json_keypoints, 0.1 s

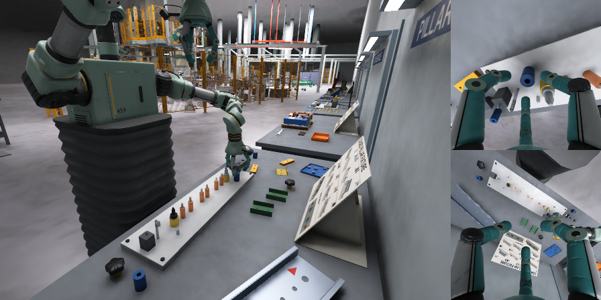R 378 47 539, 0 0 -100, 0 100 0, 57, tips 0 -36 146, 32 18 146, -32 18 146. L 407 290 75, 3 11 -99, 18 -98 -10, 57, tips 0 36 147, 32 -18 147, -31 -19 147. Base. Camera 801 -543 492, -45 83 -33, 88 48 1
{"right": {"points": [378.8, 47.7, 659.3, 378.4, 9.2, 539.4, 378.4, 85.7, 539.3], "thumb": [0.0, -36.1, 146.2], "index": [31.6, 18.0, 146.5], "middle": [-31.5, 18.0, 146.5]}, "left": {"points": [404.0, 276.9, 194.5, 414.0, 252.1, 71.4, 400.4, 327.5, 79.2], "thumb": [0.0, 36.4, 146.7], "index": [31.8, -18.4, 146.9], "middle": [-31.3, -18.6, 147.0]}, "base": [0.0, 0.0, 0.000]}

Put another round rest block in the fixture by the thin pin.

{"right": {"points": [378.6, 47.3, 659.4, 378.3, 8.9, 539.4, 378.3, 85.6, 539.4], "thumb": [0.0, -36.2, 146.3], "index": [31.7, 18.2, 146.1], "middle": [-31.7, 18.2, 146.1]}, "left": {"points": [401.0, 316.1, 236.1, 416.5, 292.0, 113.5, 389.4, 363.4, 120.0], "thumb": [0.0, 36.5, 146.7], "index": [31.8, -18.6, 146.8], "middle": [-31.3, -18.7, 146.9]}, "base": [-0.1, 0.1, 0.000]}
